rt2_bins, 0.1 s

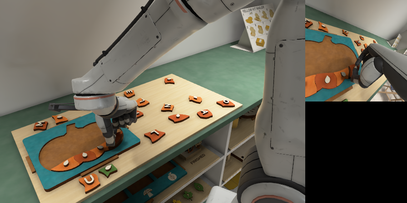R 515 -107 842, 2 -7 -100, 41 -91 7, 3, tips 24 48 155, 25 83 157, 9 63 95, -14 59 84, -31 58 76. Base. Camera 110 336 1313, 43 -75 -50, -87 -49 -3

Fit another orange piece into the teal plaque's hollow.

0 128 128 126 128 128 128 255 128 128 128 128 128 128 128 128 128 128 128 128 128 128 128 128 128 128
